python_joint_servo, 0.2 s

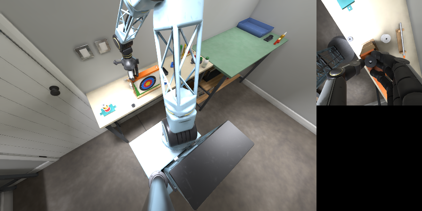R joints 20 18 20 119 -10 43 37, 604 -34 257, 2 -1 -100, 85 -52 3, 28, tips 0 -23 175, 30 13 175, 0 28 178, -30 14 175. Torso joints 680. Base. Camera -7 165 864, 40 -29 -87, -59 -81 0
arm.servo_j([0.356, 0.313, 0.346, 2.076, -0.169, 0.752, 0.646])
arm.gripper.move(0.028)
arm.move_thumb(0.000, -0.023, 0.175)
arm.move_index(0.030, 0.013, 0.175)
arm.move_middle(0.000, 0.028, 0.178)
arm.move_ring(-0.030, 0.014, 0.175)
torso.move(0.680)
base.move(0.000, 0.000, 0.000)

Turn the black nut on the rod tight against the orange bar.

arm.servo_j([0.345, 0.314, 0.332, 2.073, -0.166, 0.753, 0.701])
arm.gripper.move(0.013)
arm.move_thumb(0.000, -0.012, 0.171)
arm.move_index(0.030, 0.017, 0.176)
arm.move_middle(0.000, 0.013, 0.174)
